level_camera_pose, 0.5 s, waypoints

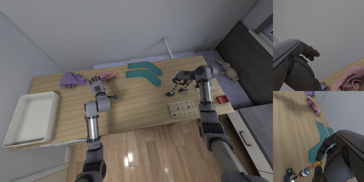R 313 676 384, 0 100 -1, -87 0 50, 2, tips 15 33 108, 22 57 109, 5 43 68, -11 40 60, -27 38 55. L -262 655 357, -30 82 49, 31 57 -76, 96, tips 15 12 123, 26 -105 124, 5 -106 125, -16 -106 122, -40 -102 103. Base. Camera 1673, 0 90 43, 100 0 0
R578669346500600499413500550002t500500500i500500500m500500500r500500500l500500500 L434664339470582549531557424096t500500500i500500500m500500500r500500500l500500500 B500500500

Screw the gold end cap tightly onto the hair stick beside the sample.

R579669346500600500438500578000t503515493i499484490m500501495r500501496l500501496
